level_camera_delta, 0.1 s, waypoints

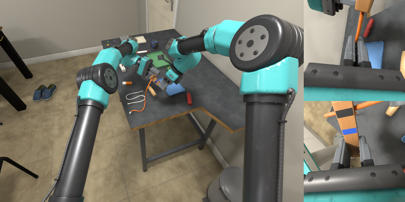R 56 533 597, -57 82 -6, 36 32 88, 21. L 28 532 693, 87 24 -43, -34 93 -16, 3. Camera 1500, 0 74 68, 100 0 0

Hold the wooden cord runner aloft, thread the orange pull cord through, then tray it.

R540490510503466496480 L520500570513471510498
